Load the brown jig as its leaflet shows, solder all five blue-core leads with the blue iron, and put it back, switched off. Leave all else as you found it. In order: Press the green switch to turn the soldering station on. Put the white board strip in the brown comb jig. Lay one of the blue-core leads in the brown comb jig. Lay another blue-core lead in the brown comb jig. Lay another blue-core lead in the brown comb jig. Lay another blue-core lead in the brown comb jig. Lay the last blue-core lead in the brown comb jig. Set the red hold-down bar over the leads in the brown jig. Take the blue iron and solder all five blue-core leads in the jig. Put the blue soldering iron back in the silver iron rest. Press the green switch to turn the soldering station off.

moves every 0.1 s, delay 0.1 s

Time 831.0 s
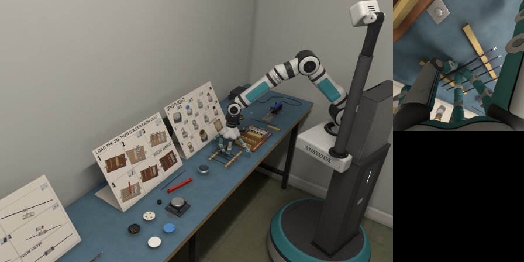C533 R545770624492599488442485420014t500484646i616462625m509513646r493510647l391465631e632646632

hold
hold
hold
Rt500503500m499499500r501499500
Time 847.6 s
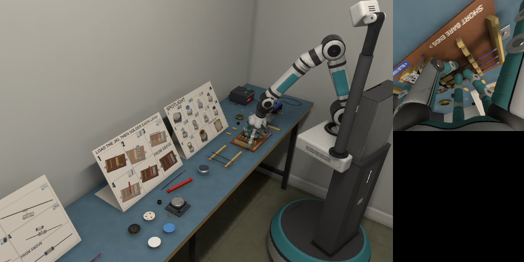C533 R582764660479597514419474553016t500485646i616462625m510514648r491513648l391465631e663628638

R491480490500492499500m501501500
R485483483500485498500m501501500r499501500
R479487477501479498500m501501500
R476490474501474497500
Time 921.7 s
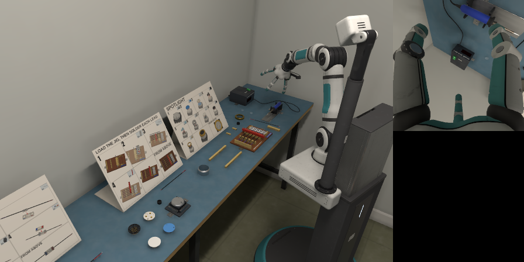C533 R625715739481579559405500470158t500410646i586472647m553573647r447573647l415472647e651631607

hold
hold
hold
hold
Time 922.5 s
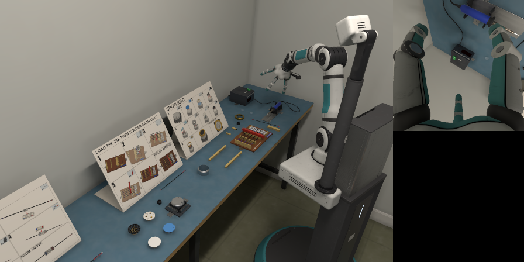C533 R625715739481579559405500470158t500410646i586472647m553573647r447573647l415472647e651631607

done
